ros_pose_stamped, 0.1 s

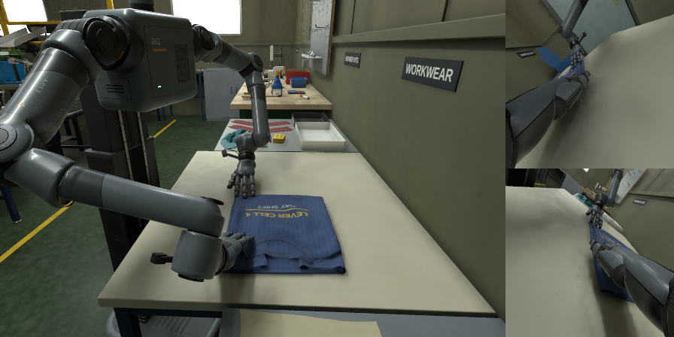R 391 -273 780, -3 21 -98, -3 98 21, 28, tips 58 103 74, 33 142 97, 6 154 101, -22 144 97. L 285 116 767, 11 -28 -95, -34 89 -30, 28, tips 58 -103 74, 33 -143 96, 6 -153 101, -22 -144 97. Base. Camera 639 -751 1268, -31 87 -39, 94 34 -1
right_pose: {position: {x: 0.3912, y: -0.2727, z: 0.7800}, orientation: {x: 0.015, y: -0.994, z: -0.107, w: 0.016}}
right_gripper: {position: 0.0283}
right_thumb: {thumb_x: 0.0577, thumb_y: 0.1032, thumb_z: 0.0737}
right_index: {index_x: 0.0333, index_y: 0.1424, index_z: 0.0967}
right_middle: {middle_x: 0.0056, middle_y: 0.1535, middle_z: 0.1012}
right_ring: {ring_x: -0.0219, ring_y: 0.1444, ring_z: 0.0969}
left_pose: {position: {x: 0.2849, y: 0.1155, z: 0.7670}, orientation: {x: -0.178, y: 0.972, z: -0.151, w: 0.028}}
left_gripper: {position: 0.0281}
left_thumb: {thumb_x: 0.0577, thumb_y: -0.1031, thumb_z: 0.0741}
left_index: {index_x: 0.0333, index_y: -0.1427, index_z: 0.0965}
left_middle: {middle_x: 0.0056, middle_y: -0.1527, middle_z: 0.1013}
left_ring: {ring_x: -0.0219, ring_y: -0.1441, ring_z: 0.0971}
base: {forward: 0.0000, left: 0.0000, turn_left: 0.000}

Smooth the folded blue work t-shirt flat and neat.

right_pose: {position: {x: 0.3937, y: -0.2842, z: 0.7789}, orientation: {x: 0.015, y: -0.994, z: -0.111, w: 0.016}}
right_gripper: {position: 0.0282}
right_index: {index_x: 0.0333, index_y: 0.1424, index_z: 0.0957}
right_middle: {middle_x: 0.0056, middle_y: 0.1535, middle_z: 0.1002}
right_ring: {ring_x: -0.0218, ring_y: 0.1448, ring_z: 0.0967}
left_pose: {position: {x: 0.2845, y: 0.1164, z: 0.7635}, orientation: {x: -0.179, y: 0.973, z: -0.141, w: 0.024}}
left_gripper: {position: 0.0242}
left_thumb: {thumb_x: 0.0580, thumb_y: -0.1028, thumb_z: 0.0740}
left_index: {index_x: 0.0333, index_y: -0.1417, index_z: 0.0975}
left_middle: {middle_x: 0.0056, middle_y: -0.1461, middle_z: 0.1076}
left_ring: {ring_x: -0.0215, ring_y: -0.1427, ring_z: 0.0989}
